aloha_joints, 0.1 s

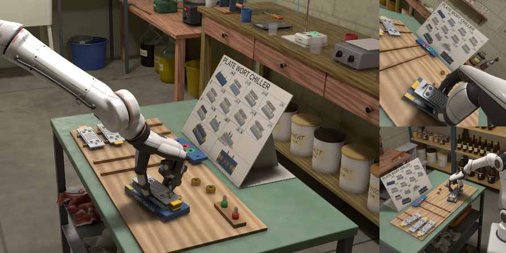R joints 49 16 107 33 42 -84, 525 -368 63, 0 1 -100, 99 -12 -1, 45, tips 22 33 177, 33 99 178, 9 99 178, -14 61 80, -31 59 72. Torso joints 459. Base. Camera -363 -1322 806, 66 63 -40, 70 -72 3
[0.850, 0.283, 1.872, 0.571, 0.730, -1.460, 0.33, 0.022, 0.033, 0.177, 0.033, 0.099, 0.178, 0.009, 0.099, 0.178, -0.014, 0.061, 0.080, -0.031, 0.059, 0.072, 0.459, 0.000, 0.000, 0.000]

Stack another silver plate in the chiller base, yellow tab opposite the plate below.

[0.851, 0.288, 1.877, 0.586, 0.719, -1.472, 0.22, 0.025, 0.067, 0.168, 0.031, 0.081, 0.173, 0.008, 0.084, 0.173, -0.015, 0.061, 0.079, -0.030, 0.059, 0.073, 0.459, 0.000, 0.000, 0.000]
